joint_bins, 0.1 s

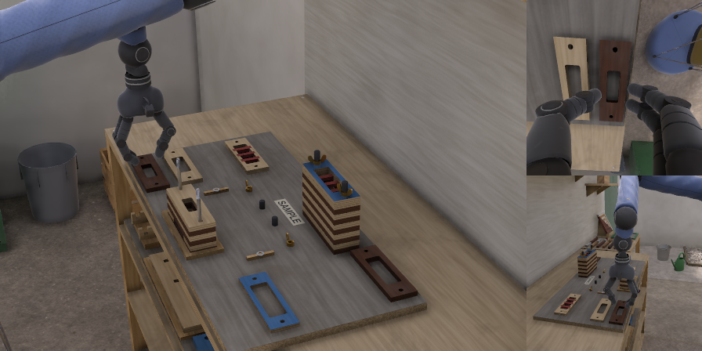R joints 103 1 -112 107 -66 6 16, 591 182 79, 1 0 -100, -100 1 -1, 42, tips 0 -33 177, 15 32 178, -15 32 178. Torso joints 737. Base. Camera 199 -1721 1025, 30 83 -47, 93 -36 -3

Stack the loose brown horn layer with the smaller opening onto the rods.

126 128 127 127 129 126 127 71 128 128 128 128 128 128 128 128 128 128 128 128 128
